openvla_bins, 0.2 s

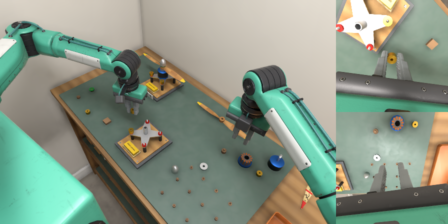R 215 74 682, -1 68 74, 78 47 -41, 25. L -132 -7 871, -2 67 74, -93 -28 23, 19. Base. Camera 769, 1 -67 -74

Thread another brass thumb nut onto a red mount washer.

128 128 128 128 128 128 57 153 137 113 128 83 80 0 128 128 128
